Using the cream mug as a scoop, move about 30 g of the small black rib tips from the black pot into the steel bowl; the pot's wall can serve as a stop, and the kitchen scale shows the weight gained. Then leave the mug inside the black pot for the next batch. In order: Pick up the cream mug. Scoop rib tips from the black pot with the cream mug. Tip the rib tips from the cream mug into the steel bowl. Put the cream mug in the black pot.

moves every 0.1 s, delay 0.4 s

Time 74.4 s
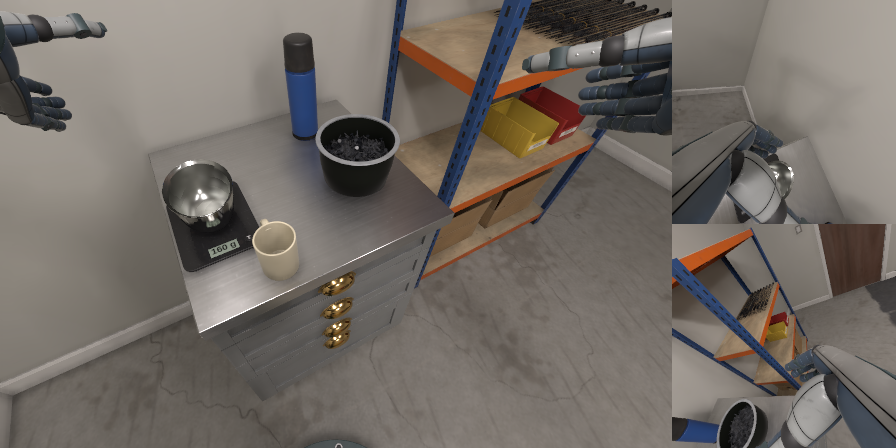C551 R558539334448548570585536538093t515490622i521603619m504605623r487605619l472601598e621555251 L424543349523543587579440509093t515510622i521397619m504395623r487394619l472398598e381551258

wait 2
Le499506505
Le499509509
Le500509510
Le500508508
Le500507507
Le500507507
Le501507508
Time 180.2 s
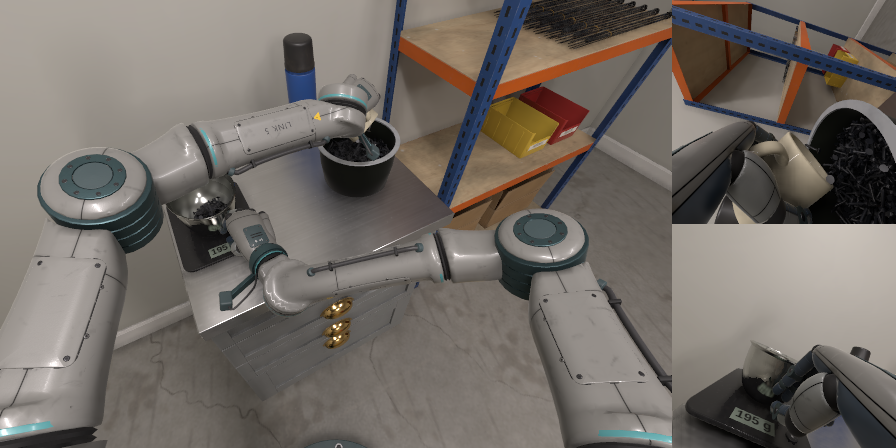C551 R447628352447572545474436572006t515537622i523558622m506558623r491531578l482532570e562582310 L511601415475577559436533431069t515496624i521410622m503414623r487413620l472411604e441562312

hold
hold
Lt504446482r500506500
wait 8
Lt505446482
hold
hold
hold
hold
hold
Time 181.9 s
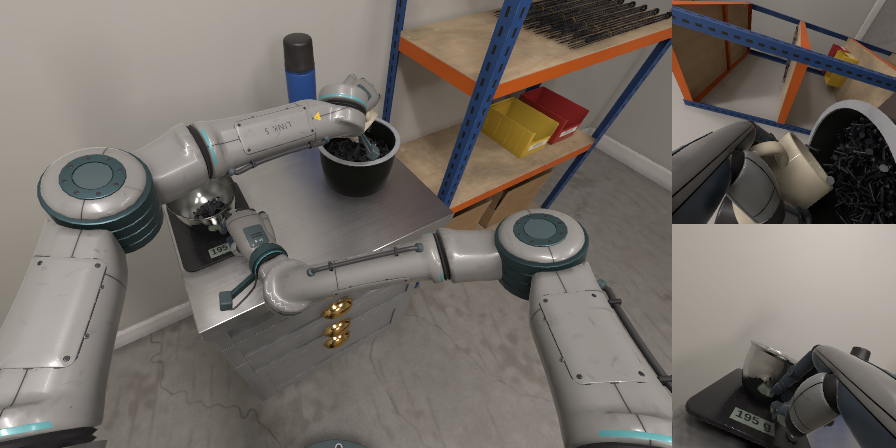C551 R447628352447572545474436572006t515537622i523558622m506558623r491531578l482532570e562582310 L511601415475577559436533431069t515496624i521410623m503414623r487413620l472411604e441562312

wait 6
L496491497
L491482495499500501500e490492497
L486476493499501502500e485490496
L483475491
L476477489499501502500
L470481487498502503500
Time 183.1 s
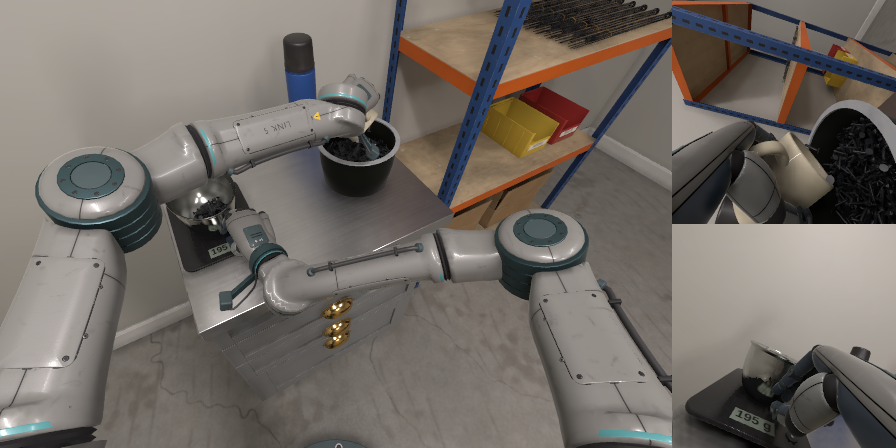C551 R447628352447572545474436572006t515537622i523558622m506558623r491531578l482532570e562582309 L510600414475577559436533431069t515496624i521410623m503414623r487413620l472411604e440561312

L464487484498502503500
L459492481498502503500e460497483
L456495480497503503500e459502481
L455496480497503504500
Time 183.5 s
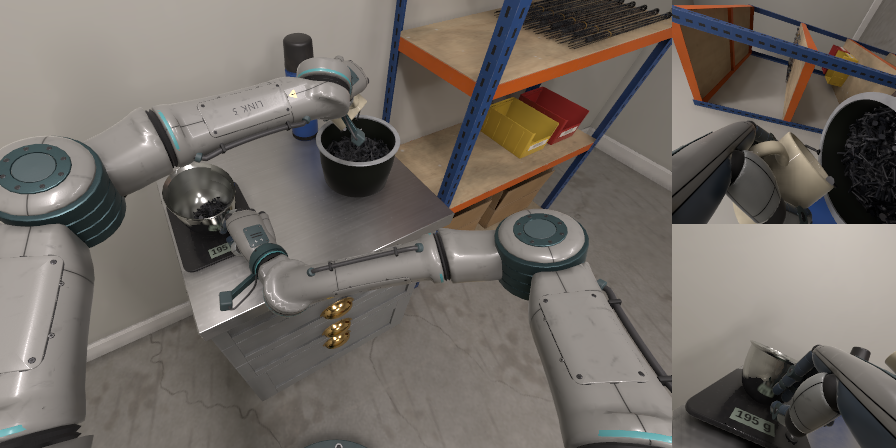C551 R447628352447572545474435572006t515537622i523558622m506558623r491531578l482532570e562582310 L502590411474577559434531431069t515496624i521410623m503414623r487413620l472411604e431556310

L456497479498502504500
L456499479498502503500
L456501480497503504500
L457502481497503504500
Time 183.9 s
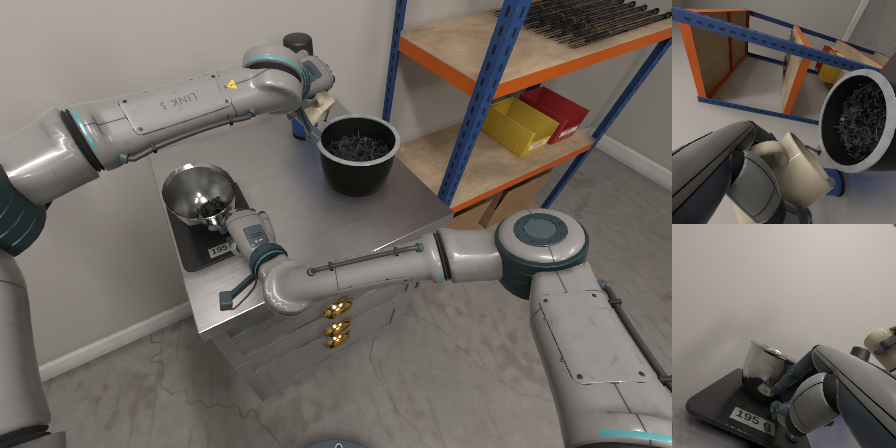C551 R447628352447572545474436572006t515537622i523558622m506558623r491531578l482532570e562582310 L485585403473577558430526433069t515496624i521410623m503414623r487413620l472411604e414554302

L457504481497502504500e472511472
L458505481497502504500
L460505481498503503500
L461506482498503503500
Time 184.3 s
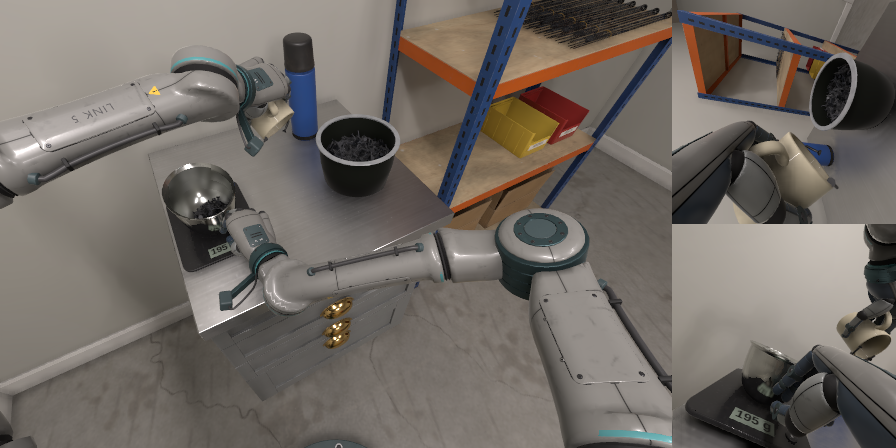C551 R447628352447572545474435572006t515537622i523558622m506558623r491531578l482532570e562582310 L465585394471577557426520436069t515496624i521410623m503414623r487413620l472411604e399554291

L464509484498502503500
L469512486498501503500
L476515489498501502500
L482517491499501502500
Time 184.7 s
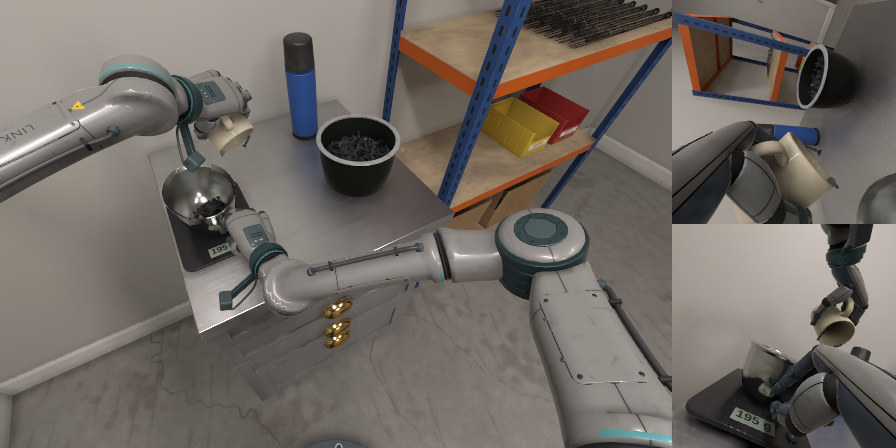C551 R447628352447572545474436572006t515537622i523558622m506558623r491531578l482532570e562582310 L447587386469577556422514439069t515496624i521410623m503414623r487413620l472411604e387559278

L487515494
L490513495499500501500
L495507497
L499501499
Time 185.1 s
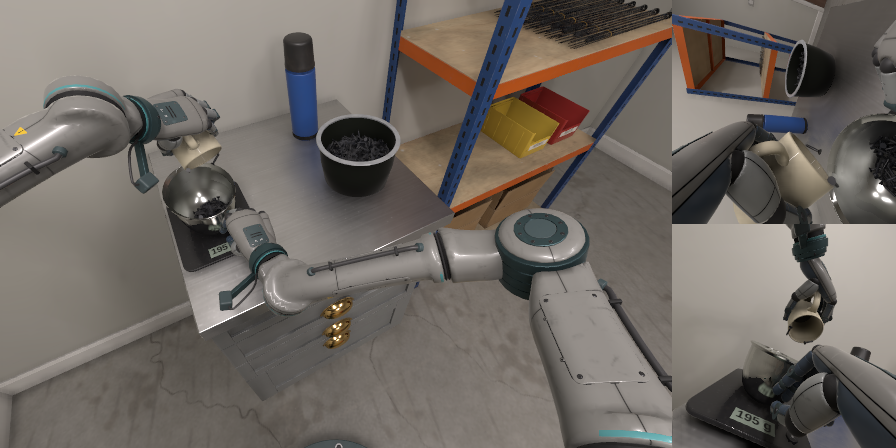C551 R447628352447572545474435572006t515537622i523558622m506558623r491531578l482532570e562582310 L433592380468577555420510440069t515496624i521410623m503414623r487413620l472411604e381564268

hold
hold
hold
hold
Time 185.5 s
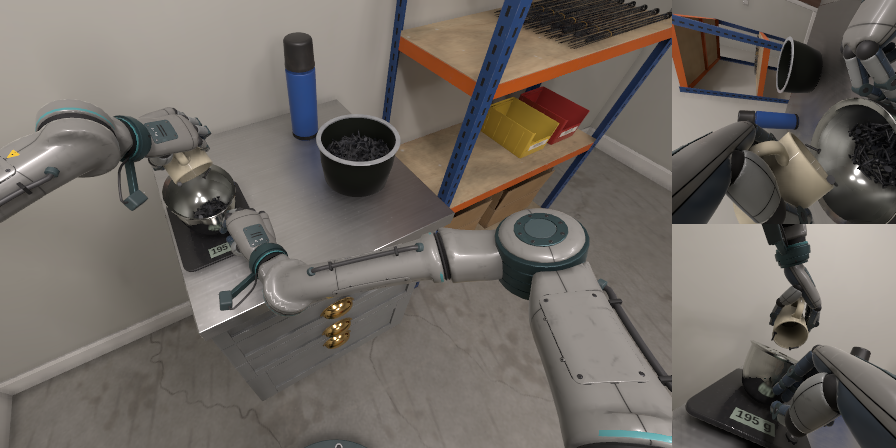C551 R447628352447572545474436572006t515537622i523558622m506558623r491531578l482532570e562582310 L428598378467577555420508441069t515496624i521410623m503414623r487413620l472411604e380567265

R500500500 L501505499500501500500
R499500501 L502512497499502500500
R498500502 L503518496499502501500
L503521496499502501500
L503522496498502500500
R500500500 L503520495
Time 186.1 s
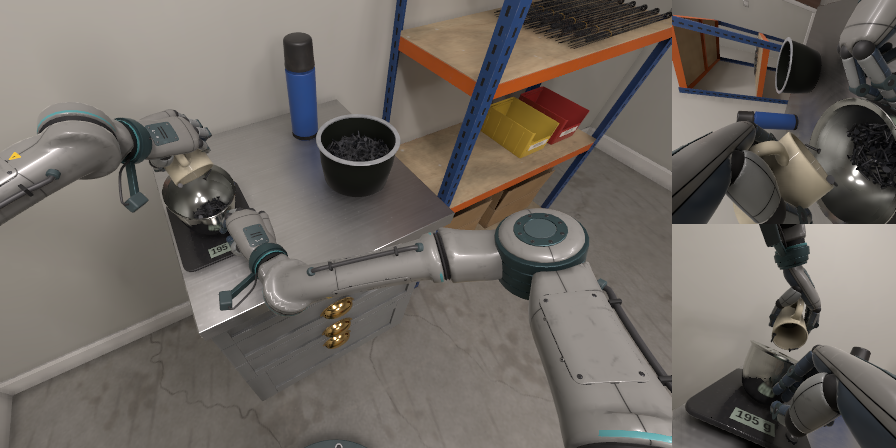C551 R447628352447572545474435572006t515537622i523558622m506558623r491531578l482532570e562582310 L429600378468577555419508442069t515496624i521410623m503414623r487413620l472411604e380567265

L504518495498501499500
L504518495497500498500
L503516497496500497500
L502515497495500496500
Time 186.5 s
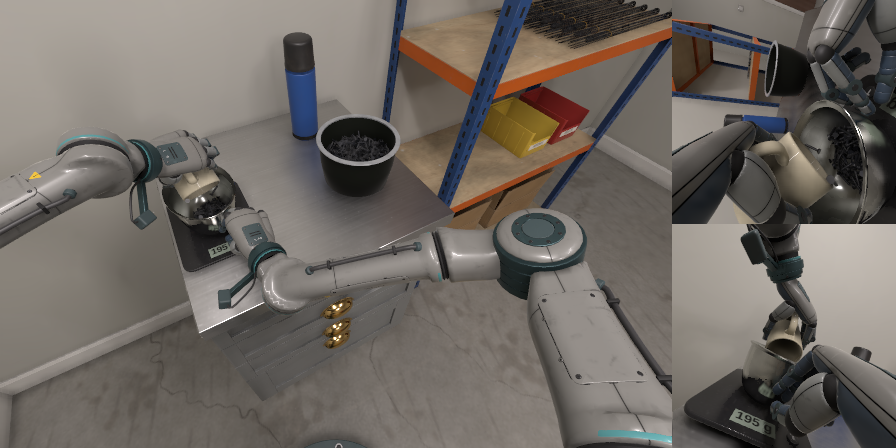C551 R447628352447572545474436572006t515537622i523558622m506558623r491531578l482532570e561582310 L430609376469578554418506444069t515496624i521410623m503414623r487413620l472411604e380568264

L502514497494500494500
L502512497492500493500
L502510498491499492500
L502508498490499492500
